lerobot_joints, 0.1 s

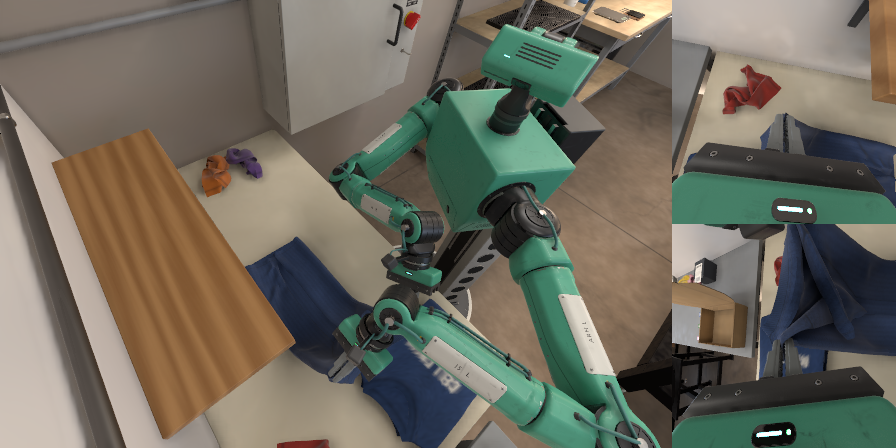R joints 65 -21 -71 98 47 -85 68, 351 356 1065, 16 62 -77, 63 -67 -40, 5. L joints 92 82 -87 127 58 -84 75, 534 460 1066, 53 29 -80, 48 -88 0, 4. Torso joints 643. Base. Camera 593 582 1776, -13 -57 -81, -99 16 5
{"right_j1.pos": 64.5, "right_j2.pos": -20.9, "right_j3.pos": -71.0, "right_j4.pos": 98.4, "right_j5.pos": 46.6, "right_j6.pos": -85.2, "right_j7.pos": 68.3, "right_grip.pos": 5, "left_j1.pos": 92.4, "left_j2.pos": 81.9, "left_j3.pos": -87.0, "left_j4.pos": 126.9, "left_j5.pos": 57.6, "left_j6.pos": -83.9, "left_j7.pos": 74.6, "left_grip.pos": 4, "t1.pos": 643.2, "forward.pos": 0.0, "left.pos": 0.0, "turn_left.pos": 0.0}

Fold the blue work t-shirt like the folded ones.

{"right_j1.pos": 66.8, "right_j2.pos": -21.0, "right_j3.pos": -71.5, "right_j4.pos": 98.1, "right_j5.pos": 48.4, "right_j6.pos": -83.2, "right_j7.pos": 69.5, "right_grip.pos": 6, "left_j1.pos": 93.2, "left_j2.pos": 82.8, "left_j3.pos": -86.3, "left_j4.pos": 126.9, "left_j5.pos": 58.6, "left_j6.pos": -84.4, "left_j7.pos": 73.2, "left_grip.pos": 0, "t1.pos": 642.8, "forward.pos": 0.0, "left.pos": 0.0, "turn_left.pos": 0.0}
